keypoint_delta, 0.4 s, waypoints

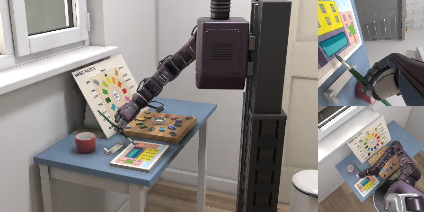R -151 538 1354, -58 79 22, -35 1 -94, 8, tips 13 28 105, 20 49 105, 5 48 105, -9 36 47, -18 35 43. Base. Camera 623, 0 31 95, 100 1 0

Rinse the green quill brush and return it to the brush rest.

R494496502497500492502500508t501516495i499494498m500492496r500500500l500500500
